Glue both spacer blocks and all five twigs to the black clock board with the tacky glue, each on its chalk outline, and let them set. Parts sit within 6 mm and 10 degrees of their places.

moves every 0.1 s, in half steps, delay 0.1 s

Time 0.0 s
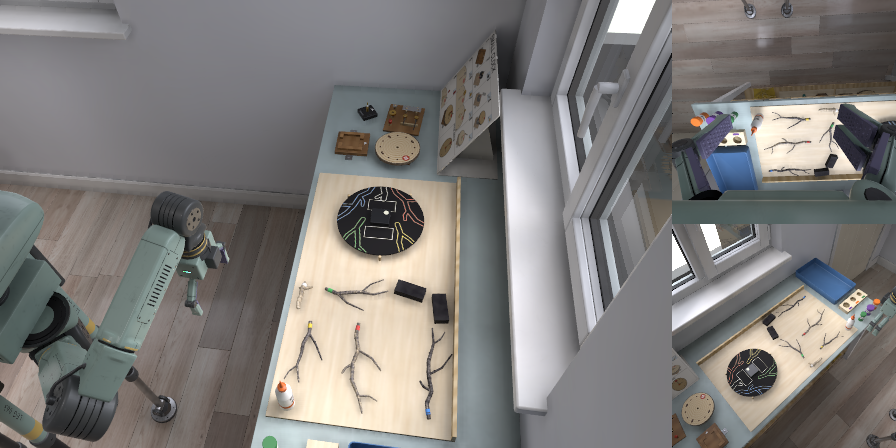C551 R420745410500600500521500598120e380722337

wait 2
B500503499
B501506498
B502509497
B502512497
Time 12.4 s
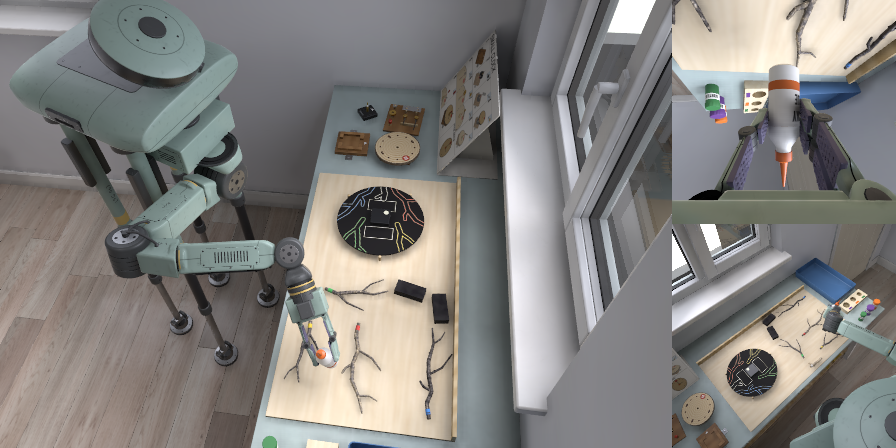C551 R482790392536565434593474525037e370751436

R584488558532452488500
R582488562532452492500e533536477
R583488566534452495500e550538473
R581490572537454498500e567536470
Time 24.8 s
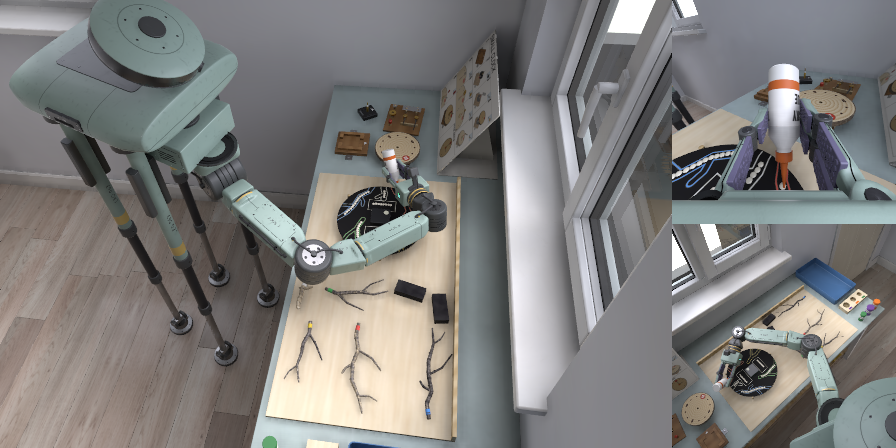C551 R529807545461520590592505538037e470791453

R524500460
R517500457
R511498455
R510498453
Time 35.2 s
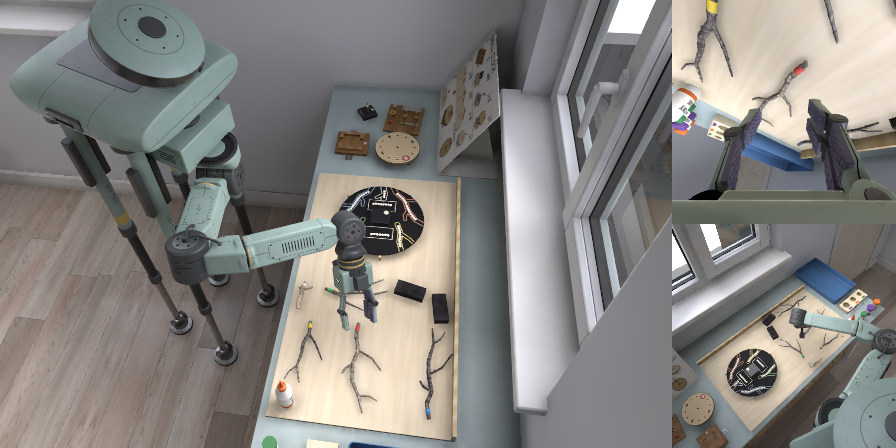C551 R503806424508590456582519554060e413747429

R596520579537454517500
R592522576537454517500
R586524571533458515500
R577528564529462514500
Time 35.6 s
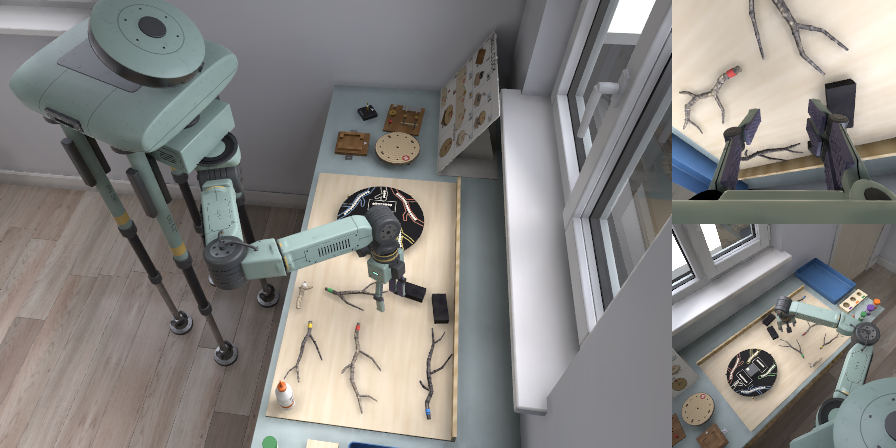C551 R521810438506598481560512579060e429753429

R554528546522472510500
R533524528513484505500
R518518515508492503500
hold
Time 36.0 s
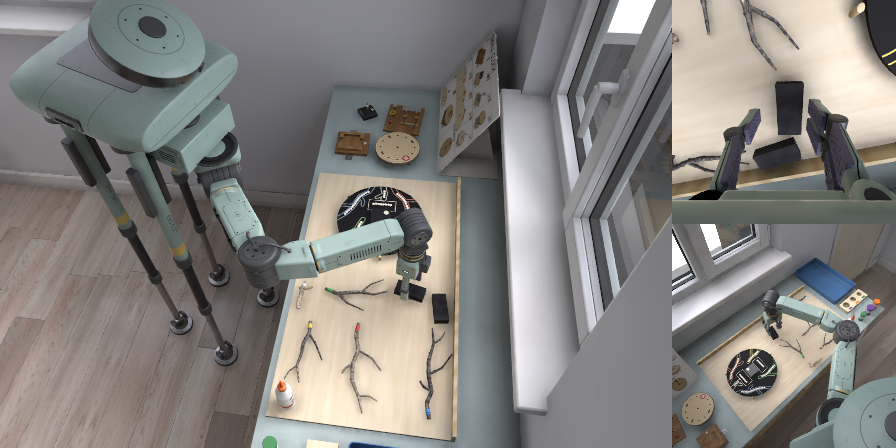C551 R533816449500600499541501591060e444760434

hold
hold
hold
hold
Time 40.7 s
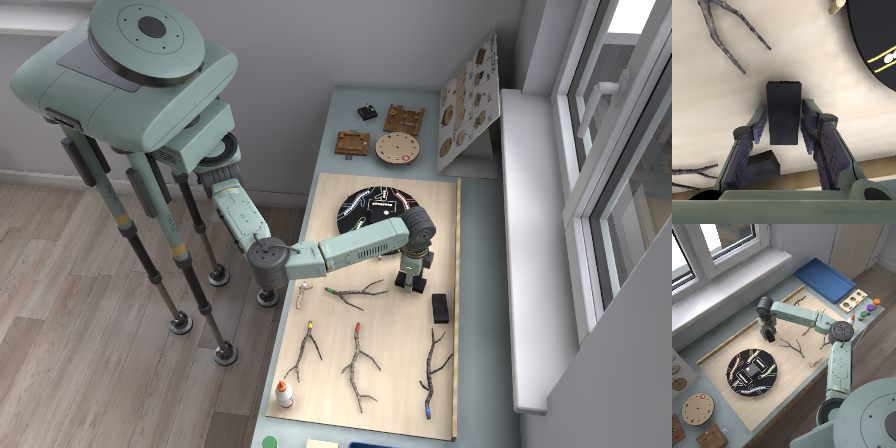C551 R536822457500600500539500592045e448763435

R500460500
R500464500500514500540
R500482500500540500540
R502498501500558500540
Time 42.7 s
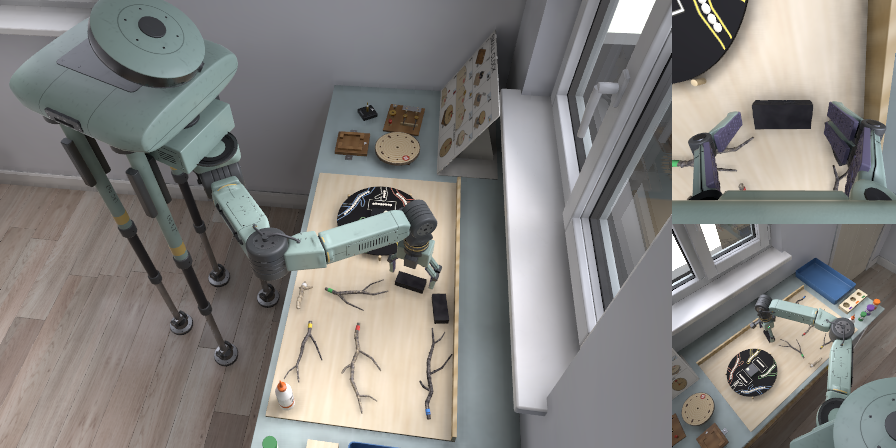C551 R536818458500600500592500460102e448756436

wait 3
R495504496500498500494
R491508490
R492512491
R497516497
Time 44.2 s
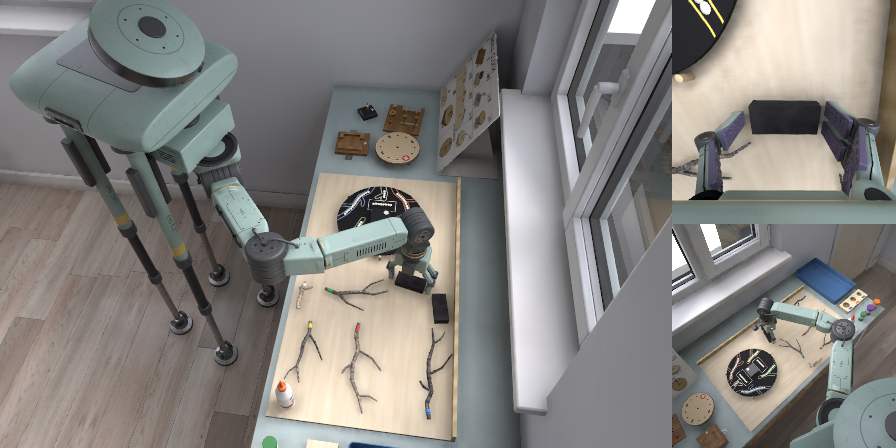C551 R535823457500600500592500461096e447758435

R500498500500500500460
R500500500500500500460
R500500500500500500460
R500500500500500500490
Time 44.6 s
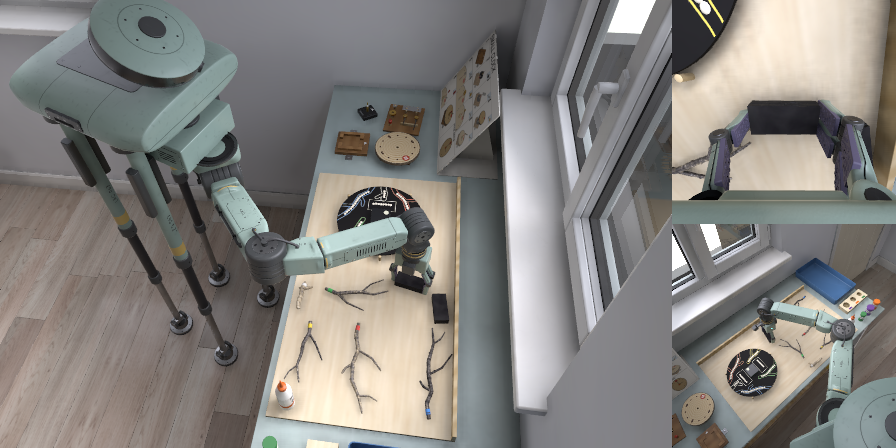C551 R535823457500600500592500461080e447758435

R500500500500500500490
R500500500500500500490
hold
hold
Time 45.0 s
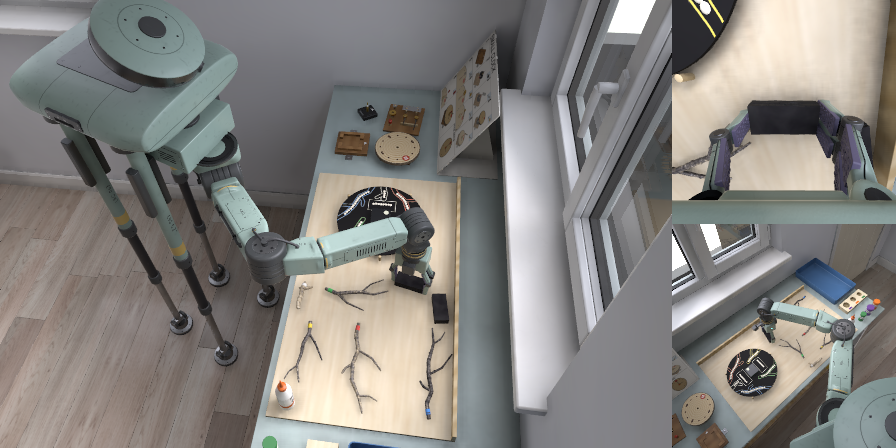C551 R535823457500600500592500461079e447758435

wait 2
R500490500
R500476500e500498500
R500458500e499488502
R496450505
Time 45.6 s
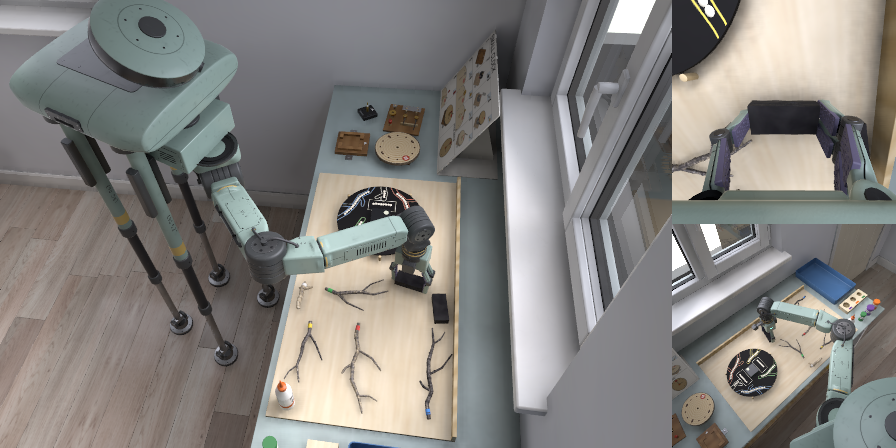C551 R535821457500600500592500461079e447758435

R488444530500494500500
R474448559500490500500
R461458584500486500500
R454472598499484502500
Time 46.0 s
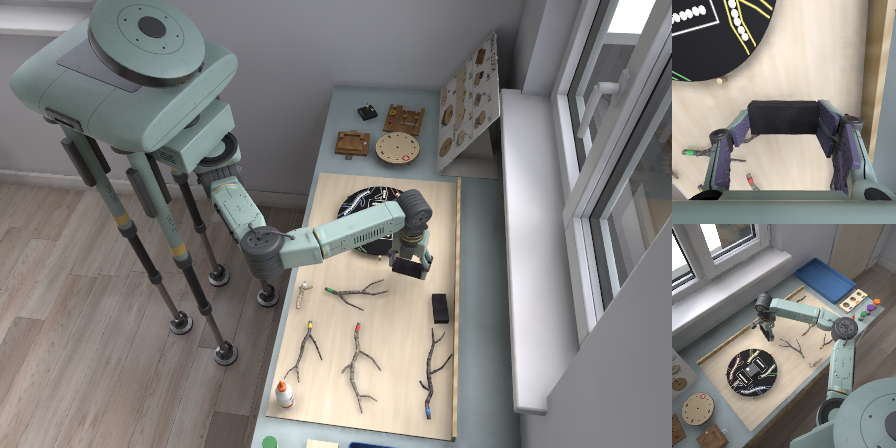C551 R532810463501600500593499464079e446752436

R452486602501484503500
R454494605502484501500
R455504601502484501500
R458514591502484501500
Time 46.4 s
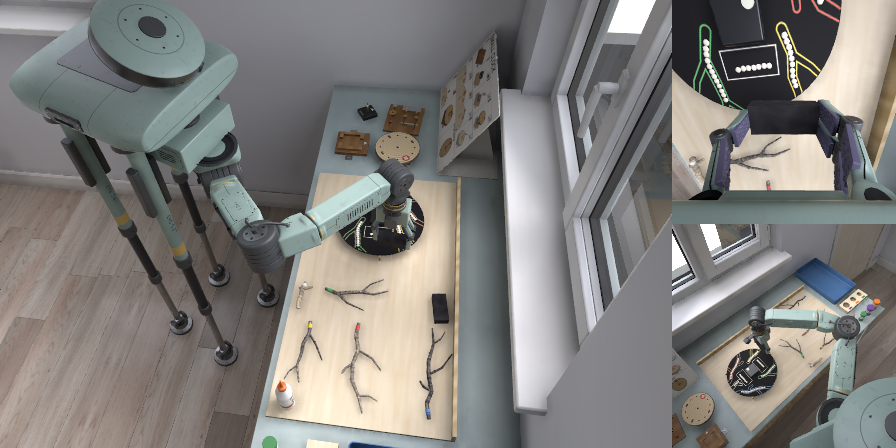C551 R522806484501600499597499475079e445748437

R472522564501490503500
R483526537501494503500
R492518516
hold
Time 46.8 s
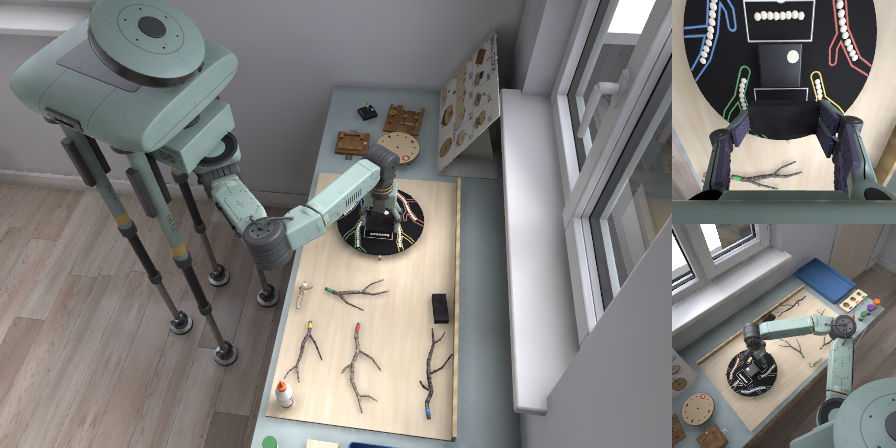C551 R516810499499600500599501484079e449749438

R500500500501500498500
hold
hold
hold
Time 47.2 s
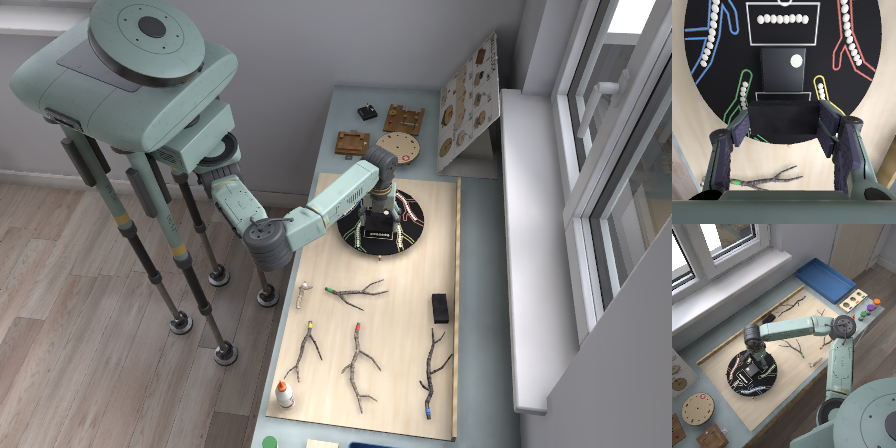C551 R516810499500600500599500484079e449749438

hold
R500512500
R500524500
R500532500
R500530500
R500524500
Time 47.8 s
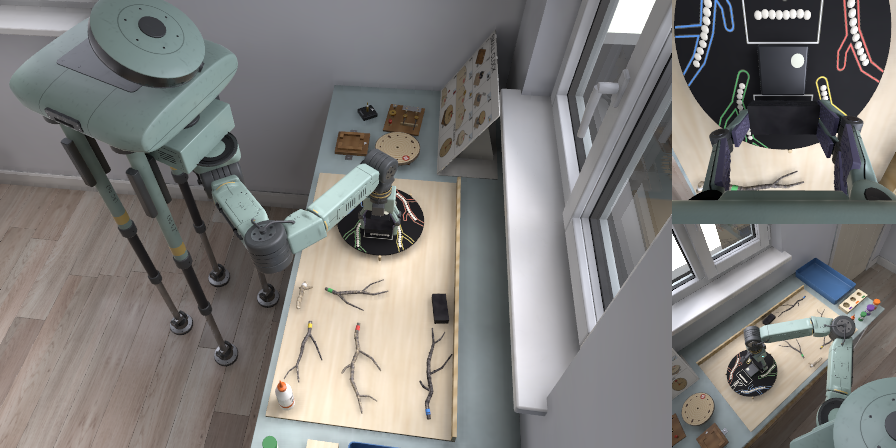C551 R516815499500600500599500484079e449752438

R499518502
R500512500
R500508500
hold
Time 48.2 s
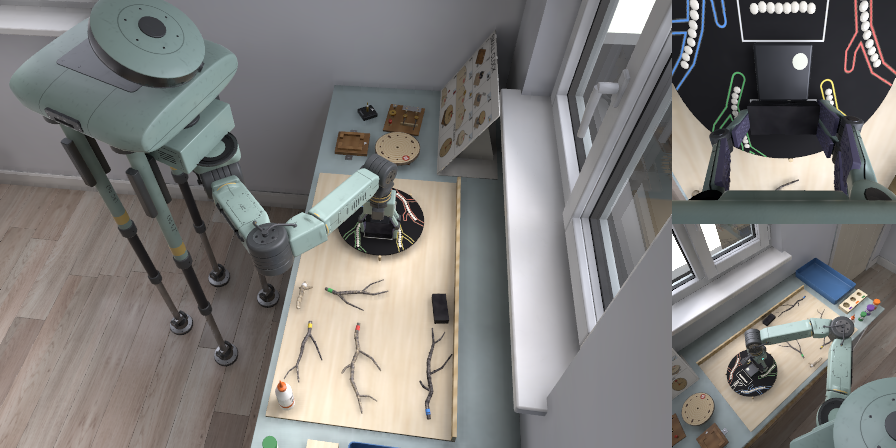C551 R516819499500600500599500484079e450753438

hold
R501506498500500500513
hold
R500504500
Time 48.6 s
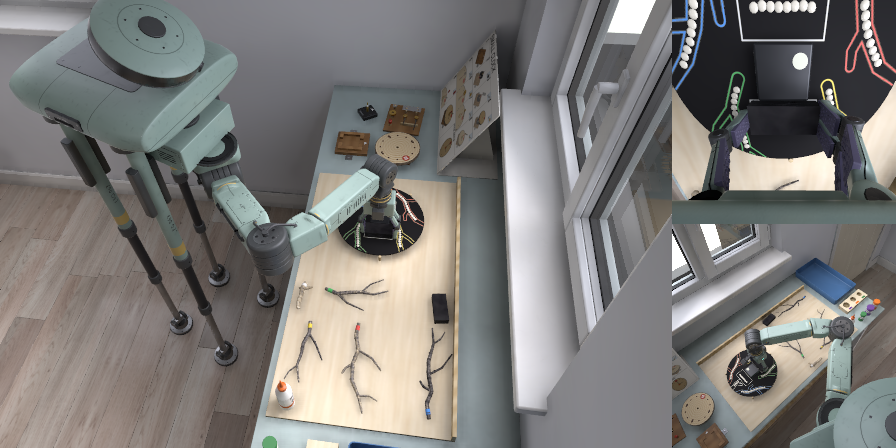C551 R516819499500600500599500484086e450753438

hold
R500498500
hold
R500492500
R500482500
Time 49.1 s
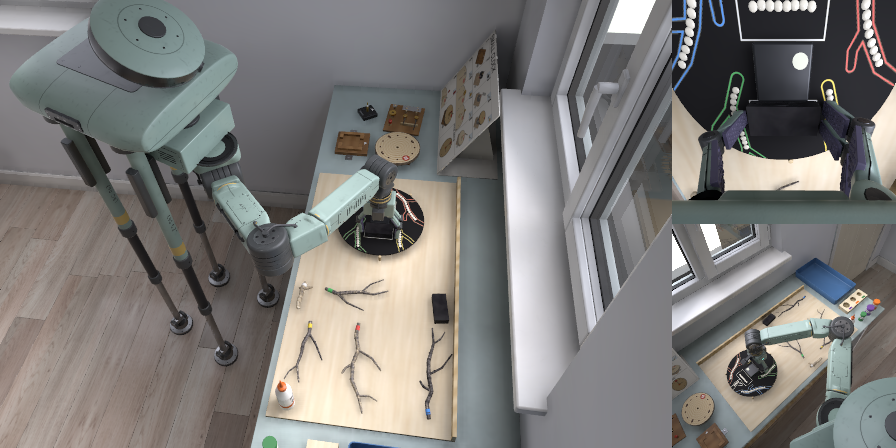C551 R516819499500600500599500484092e450753437

R500466500
R500450500
R510444484500510500500
R528452455500530500500
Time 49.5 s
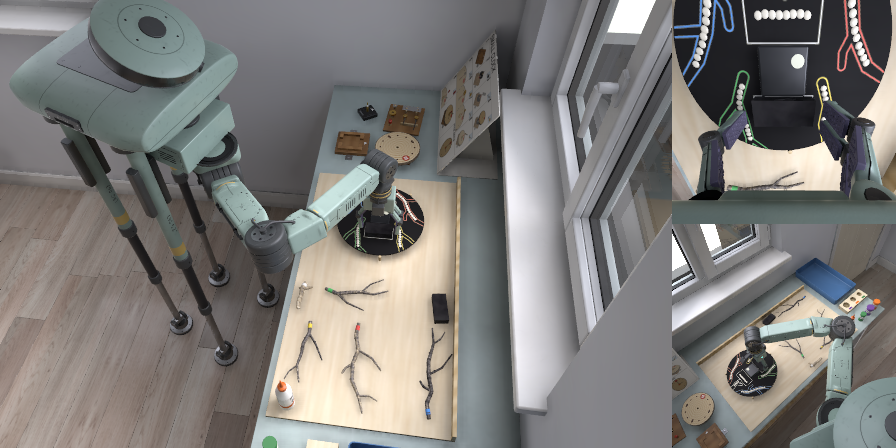C551 R516811499500600500599500483092e448749438

R547466425500548500500
R558480406500562500500
R563494397500568500500
R565502391500570500500
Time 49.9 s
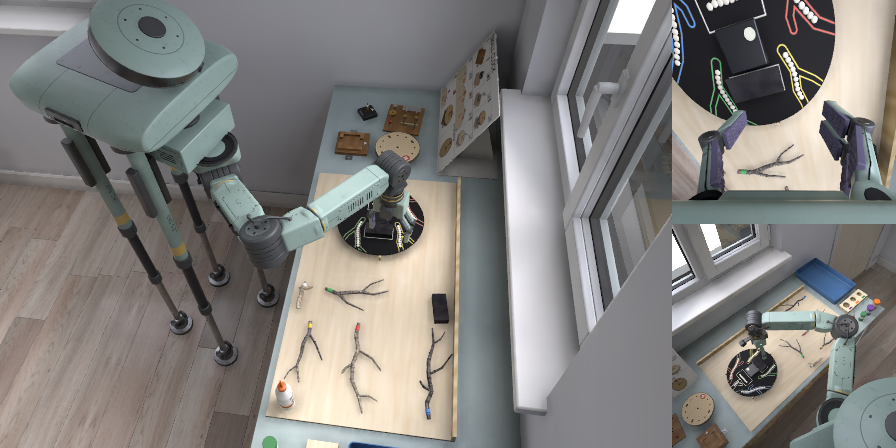C551 R524805485500600500589500454092e447746438

R563506395500568500500
R565508395498568499500
R566514394498570499500
R566518394498568499500
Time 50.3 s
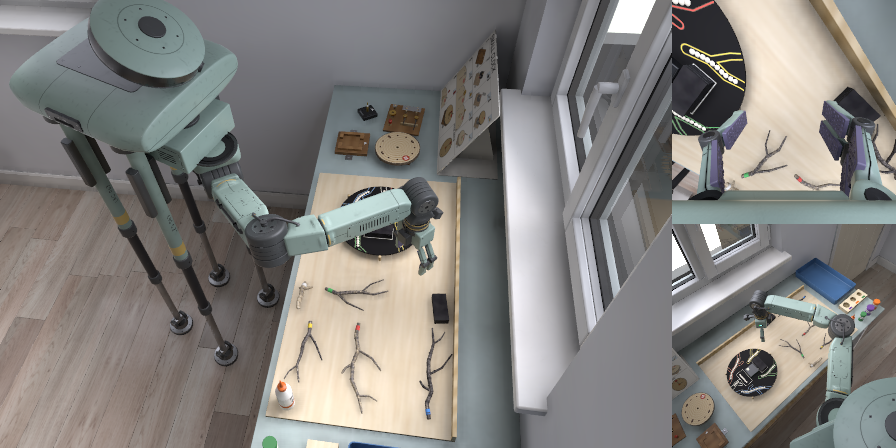C551 R538805463499600501555501417092e450747440

R562522399498566499500
R554526415497556497500
R540528438497542497500
R526528460498526499500
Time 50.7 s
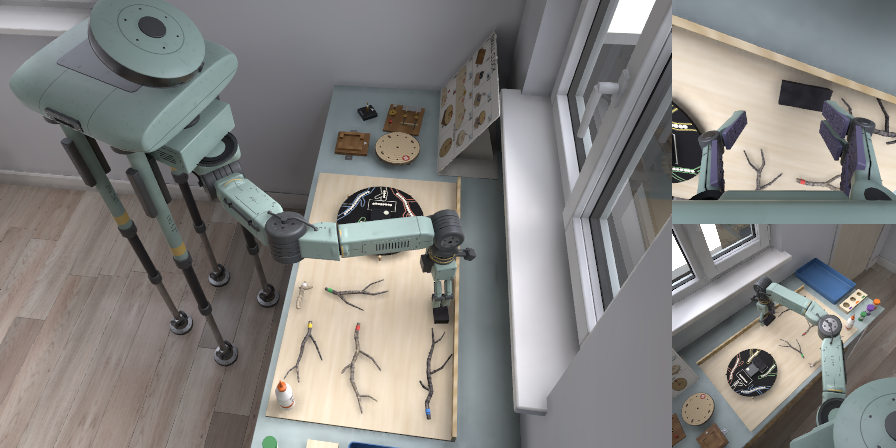C551 R550809442499600501511501401092e460752445

R513522479498514499500
hold
R503504499
R502500501
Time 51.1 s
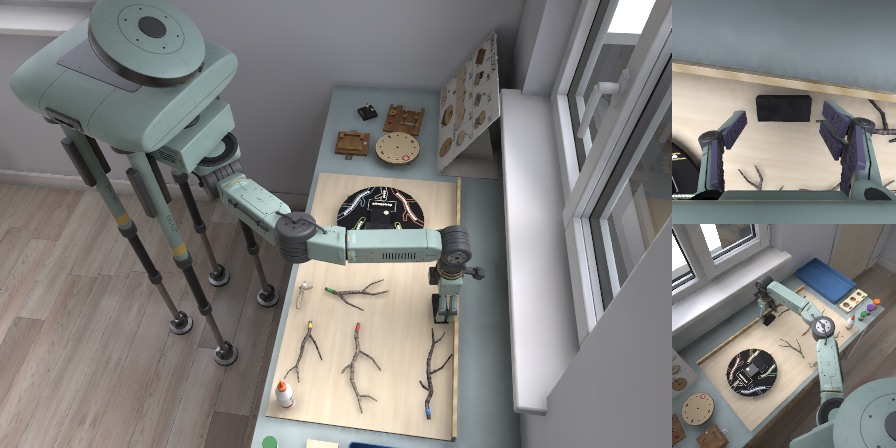C551 R553814436499600501498501400092e464755447

hold
hold
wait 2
R499510502500500500504
R499520504
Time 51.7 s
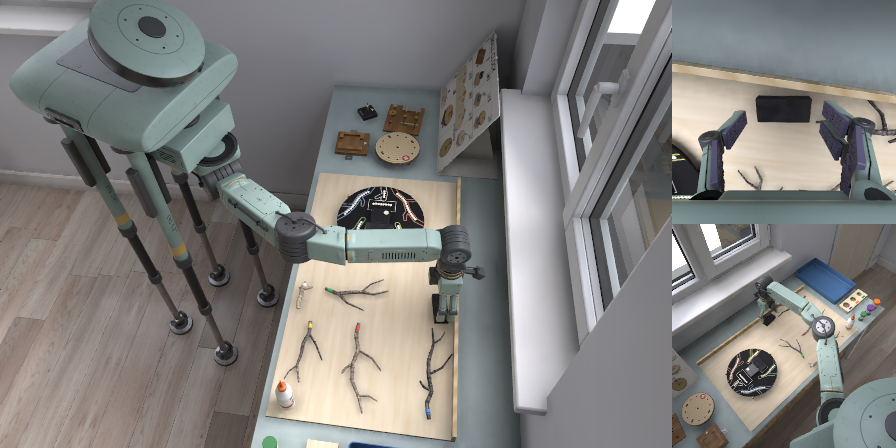C551 R554814436500600500498500400092e464755447

R499530504
R499536502
R500532500
R501524498
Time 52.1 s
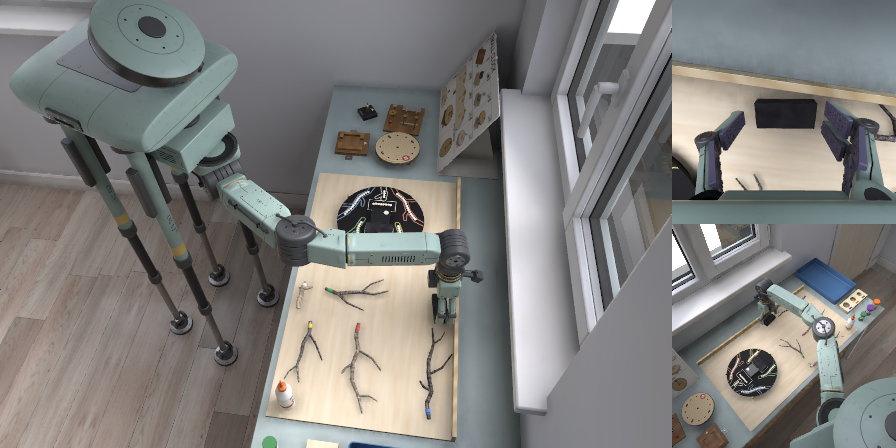C551 R554821437500600500498500400096e464758446

R500514500
R500508500
hold
hold
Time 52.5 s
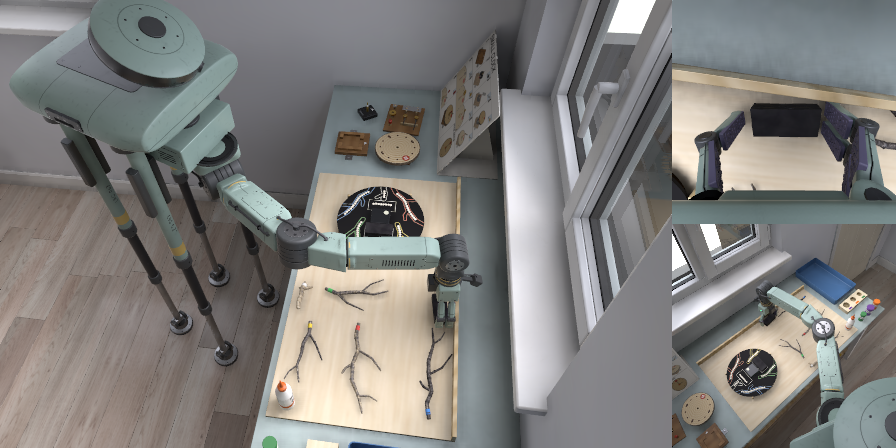C551 R554823436500600500498500400096e464759446

R500500500500500500460
R500500500500500500460
R500500500500500500460
R500500500500500500460
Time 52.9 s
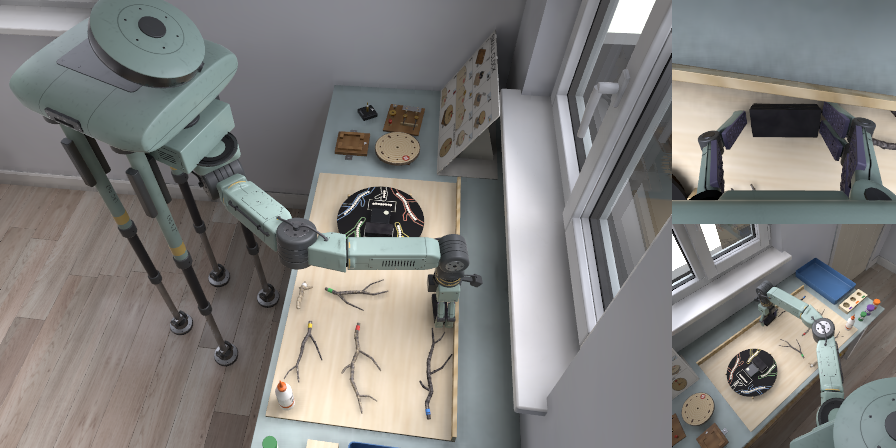C551 R554823436500600500498500400089e464759446

R500500500500500500460
R500500500500500500490
R500500500500500500490
R500500500500500500490
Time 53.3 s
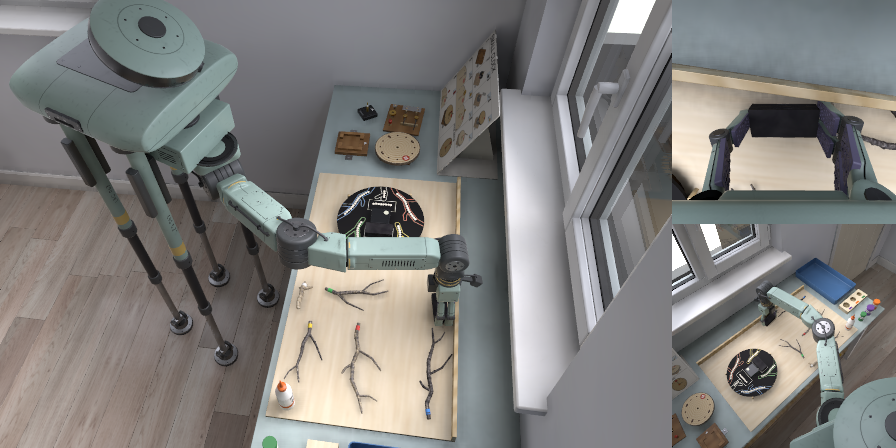C551 R554823436500600500498500400079e464759446

hold
hold
R500488500
R500476500
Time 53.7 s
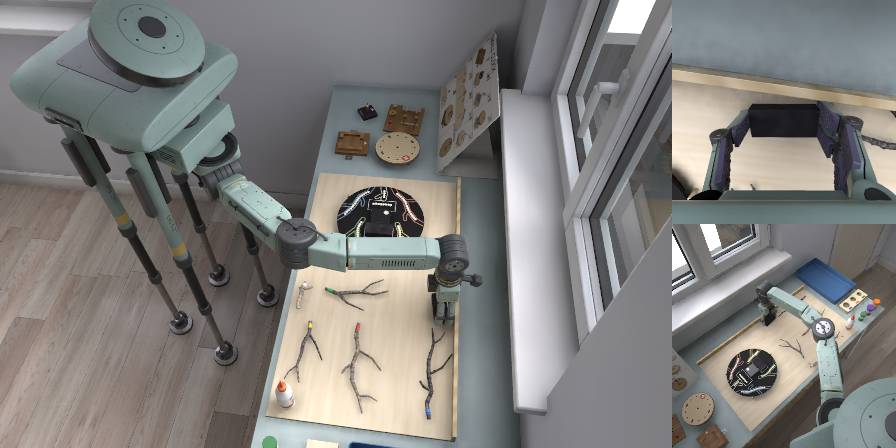C551 R554823436500600500498500400079e464759446

R500458500
R498450506500504500500
R500452530500526500500
R499460559500552500500
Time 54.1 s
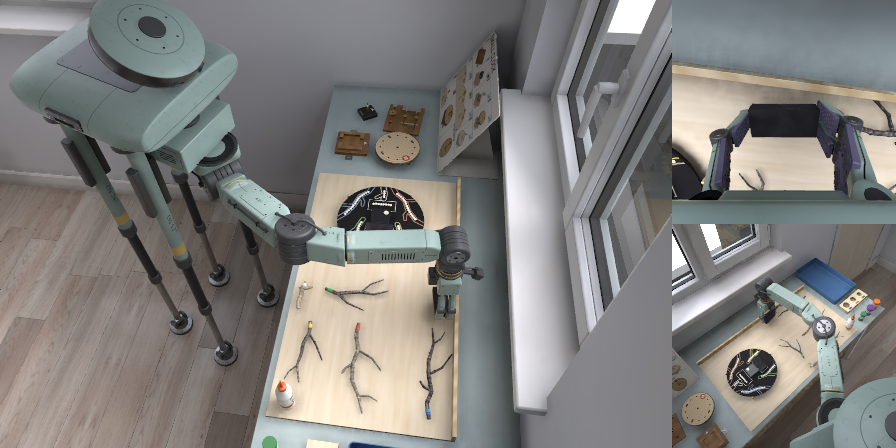C551 R553813439500600500490500400079e463754446

R498470580500568500500
R492480584500572500500
R488486591502574501500
R483488593502574501500
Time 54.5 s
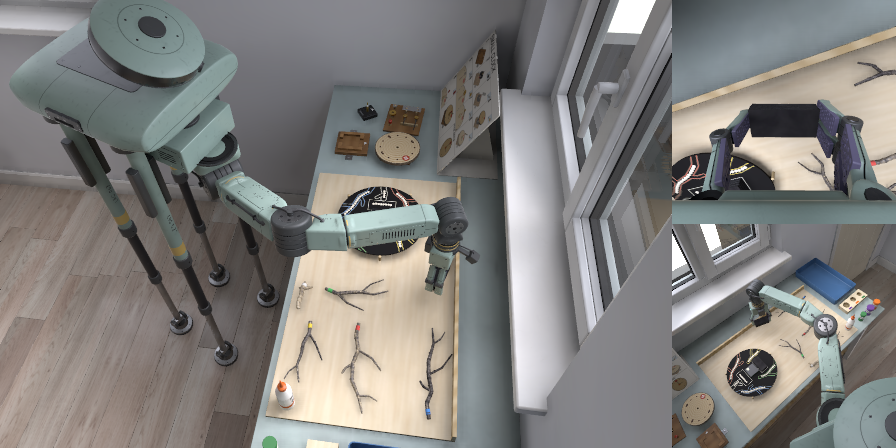C551 R552808457500600499443500418079e462748447

R479490599502574501500
R473490605502574501500
R464492612502574501500e497488503
R456494618502572501500e501506498
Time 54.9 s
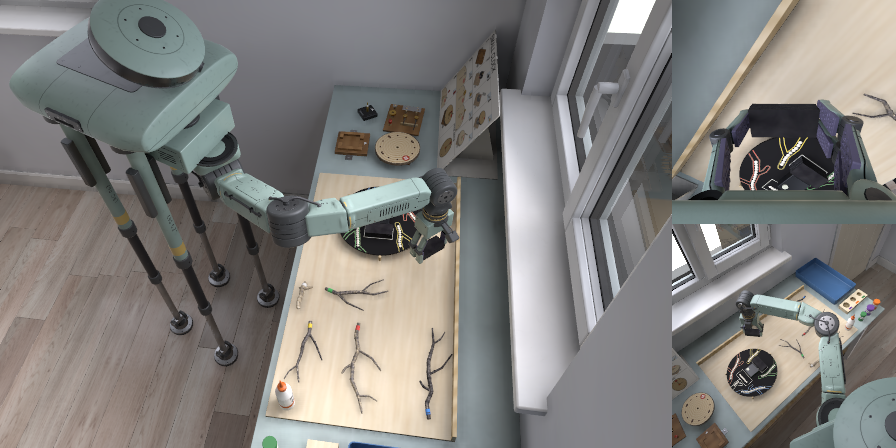C551 R548806475500600500412500453079e461742449

R447496624500566500500e504506501
R440498621502558501500e508506503
R432502618502548501500e509508503
R428506611502538501500e510502508
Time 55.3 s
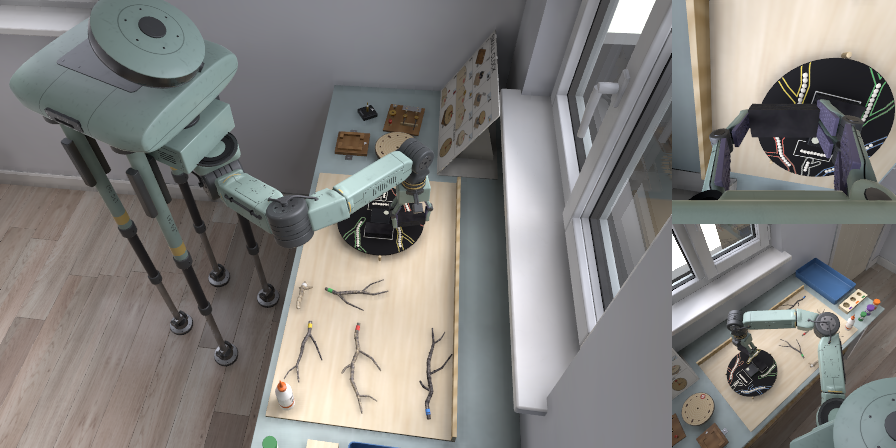C551 R536806501501600499400501498079e462743449

R431510597501526503500e510490514
R434514581501516503500
R452520555502510501500
R469522534
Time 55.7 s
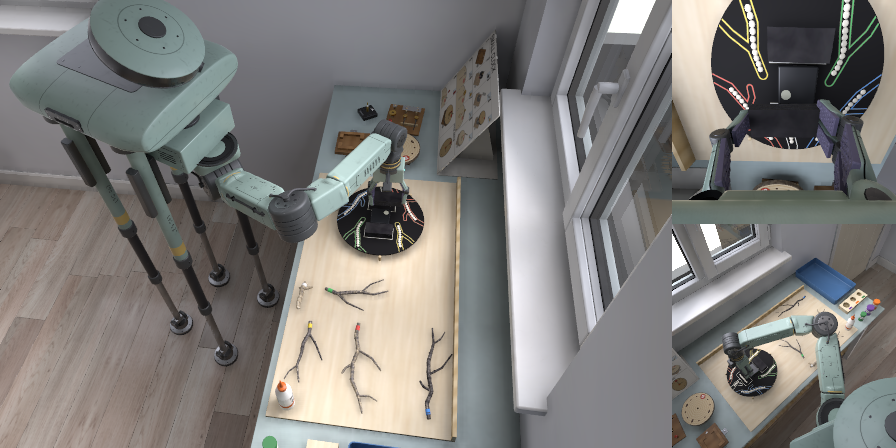C551 R522808521500600499401500515079e463741451

R487514514
hold
hold
hold
hold
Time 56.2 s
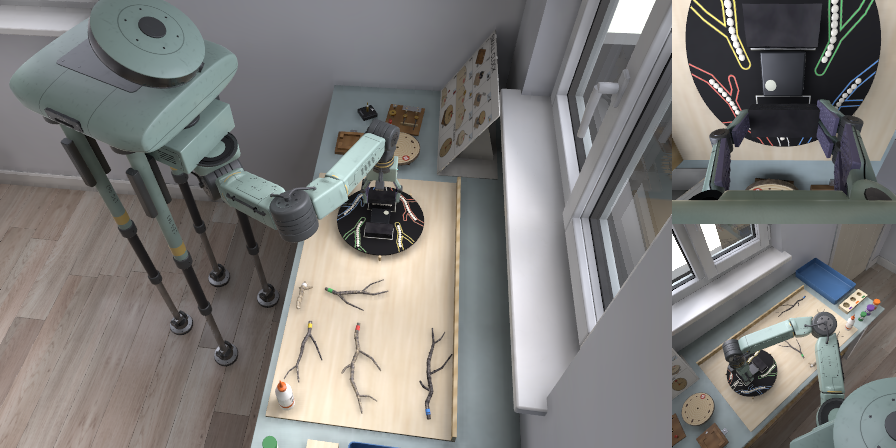C551 R519811523500600500401500516079e464741452

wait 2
R502512501
R503524503
R503530503
R499530502
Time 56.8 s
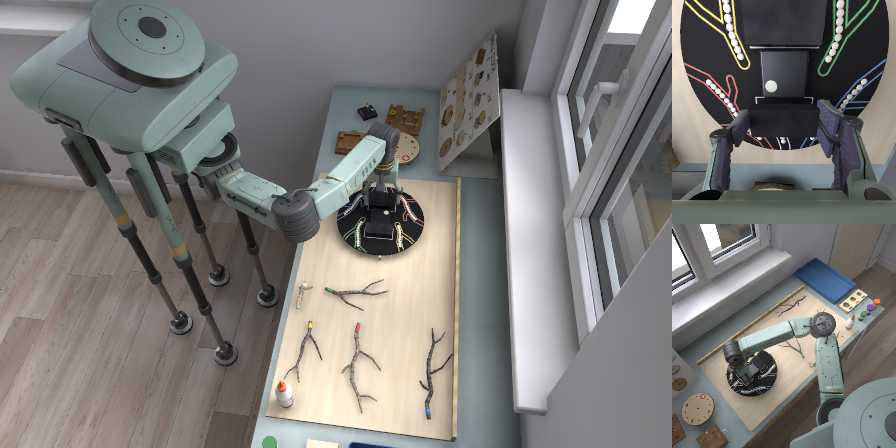C551 R519814524500600500401500516079e465742452

R500524500
R500516500
R500512500
R500508500
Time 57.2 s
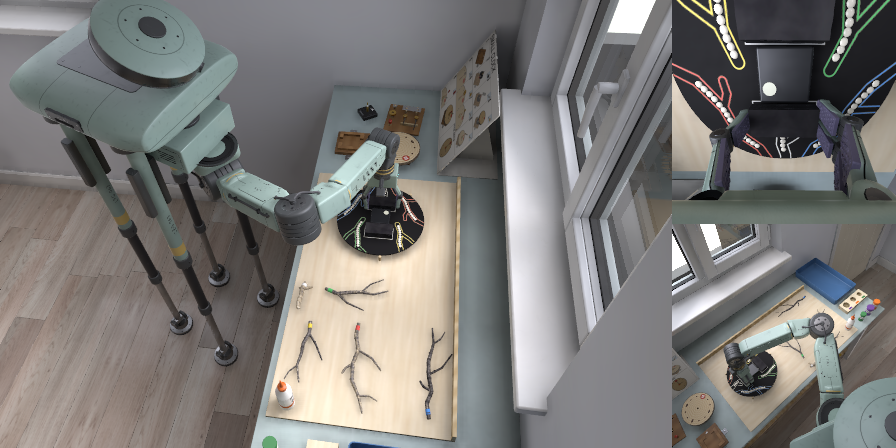C551 R519819524500600500401500516079e466744452

R500504500
hold
hold
R500504500500500500513
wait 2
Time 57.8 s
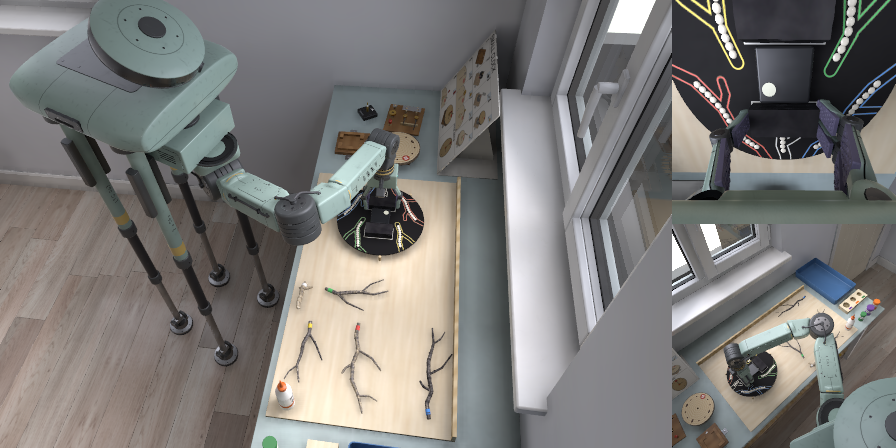C551 R519819524500600500401500516081e466745452

hold
hold
hold
R500494500
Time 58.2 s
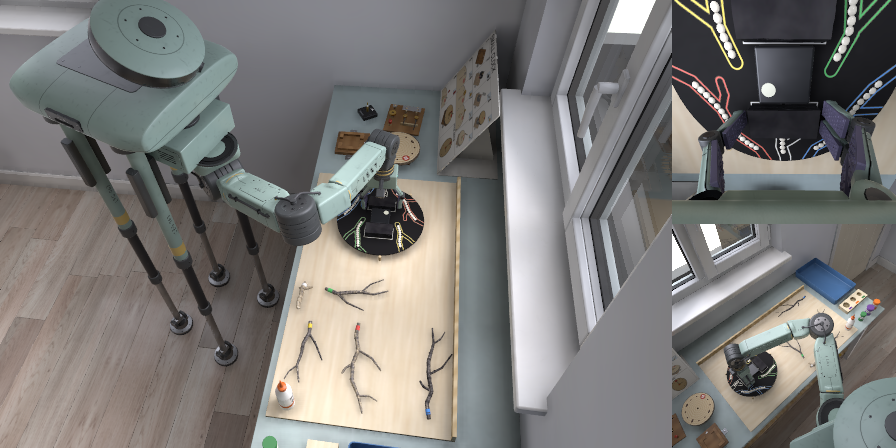C551 R519819524500600500401500516092e466745452

R500482500
R500466500
R500450500
R487446483500500500460
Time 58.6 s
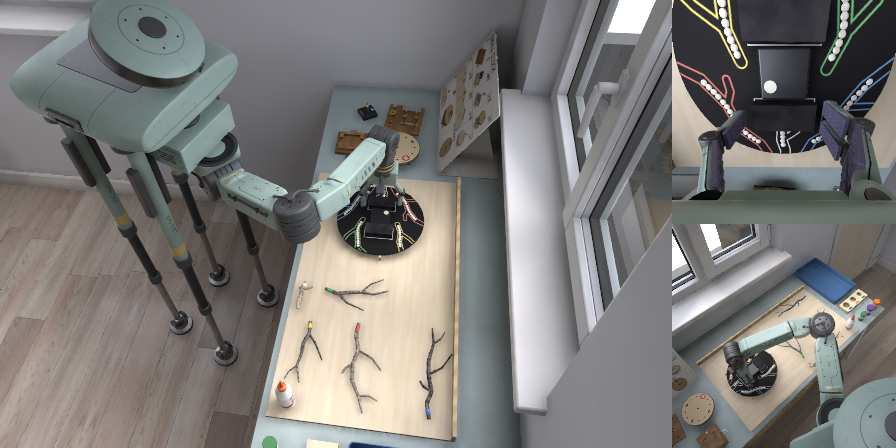C551 R519814524500600500401500516092e465743452

R464456456499500502460e450484466
R445472433499500502460e427492448
R435486419500502500460e409498439
R430496413500502500460e398502440
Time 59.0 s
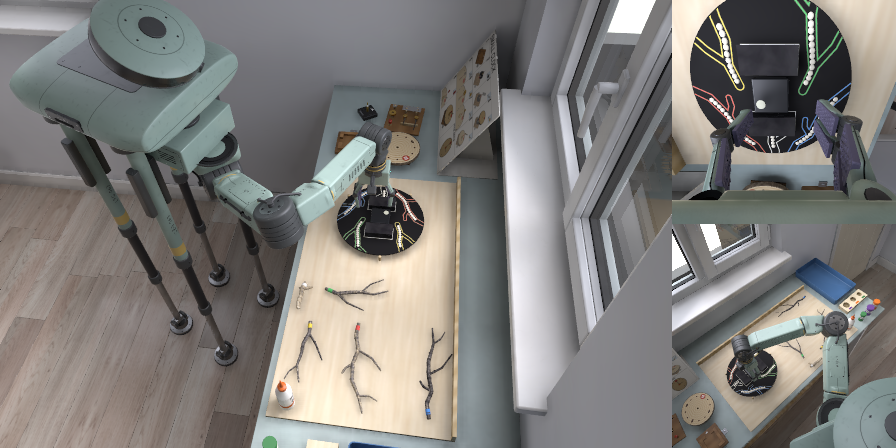C551 R509806511501600500401501516069e450739443

R430502415499500502460e397506448
R427506412499500502466e390514452
R427508412
R430510415
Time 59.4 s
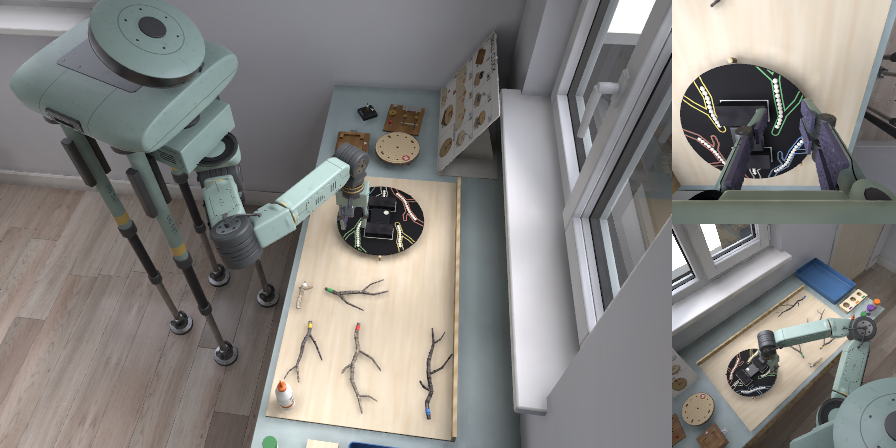C551 R494806493501600500401501517033e426742432

R430512415
R430512415
R430514415499502502500e382532492
R430518415
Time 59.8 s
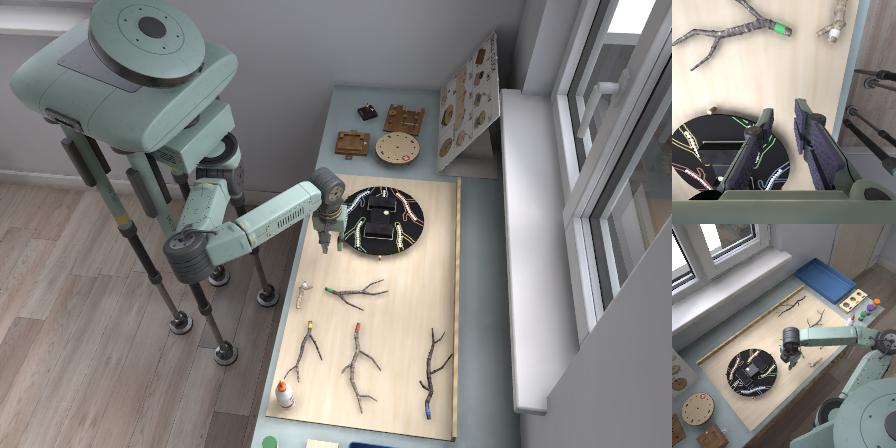C551 R480809477501600500401501517027e407745429

R432520415
R433522418
R437526424
R449528438
